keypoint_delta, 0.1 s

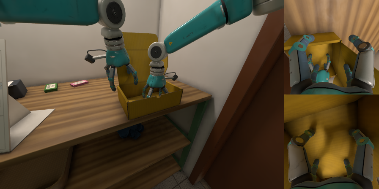R 63 238 399, -1 100 -1, -57 -1 -82, 110, tips 0 -62 123, 62 0 123, 0 62 123, -62 0 123. L -84 128 383, 2 95 30, -93 -9 35, 110, tips 0 62 123, 62 0 123, 0 -62 123, -61 0 124. Base. Head -16 28. Camera 1102, 0 47 88, 100 0 0

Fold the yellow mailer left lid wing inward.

R502506499495501497500500505t500500500i492500502m500500500r502500501 L499501501503499499495499502t500500500i501500501m500500500r496500499 B500500500
